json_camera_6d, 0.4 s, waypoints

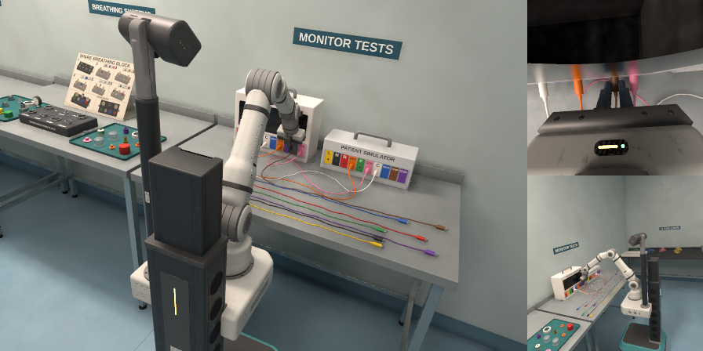R 126 -110 1656, 11 64 76, 90 26 -35, 13. Base. Camera 1557, 7 -88 -47
{"arm": {"position": [0.126, -0.110, 1.656], "rotation": [0.423, -0.725, 0.544, 0.899, 0.262, -0.351], "gripper": 0.013}, "base": [0.000, 0.000, 0.000]}

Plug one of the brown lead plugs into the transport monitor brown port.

{"arm": {"position": [0.125, -0.110, 1.654], "rotation": [0.423, -0.729, 0.539, 0.899, 0.261, -0.352], "gripper": 0.025}, "base": [0.000, 0.000, 0.000]}
